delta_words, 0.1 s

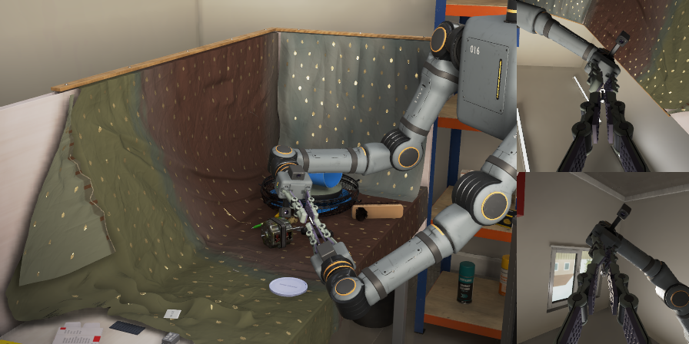R 107 623 1589, 23 25 -94, 96 12 26, 13. L 121 637 1536, -24 -25 94, -88 45 -11, 6. Camera 906, 0 31 95, 100 1 0

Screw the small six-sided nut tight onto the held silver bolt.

R right 0 tipnear 9 ccw 9 tipleft 34 L left 1 tipaway 9 cw 9 tipright 34 close 6
